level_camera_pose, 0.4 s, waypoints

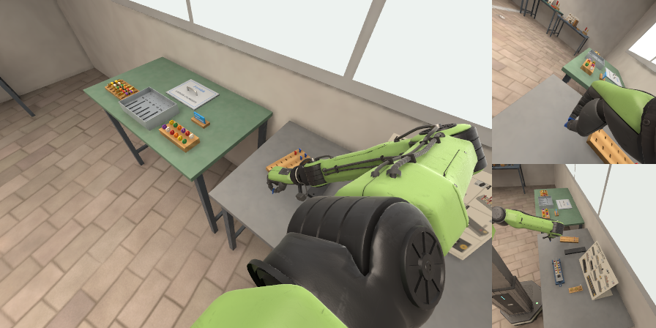R 108 688 421, -7 100 4, -80 -8 59, 0, tips 15 40 124, 16 54 125, 7 44 65, -10 42 58. Base. Head -46 52. Camera 805, 0 78 62, 100 0 0
R527672355493600504420492559000t500500500i500500500m500500500r500500500 B500500500 E500500

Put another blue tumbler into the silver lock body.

R526672356494600503419493559000t501506499i501494498r500500501 B486500494
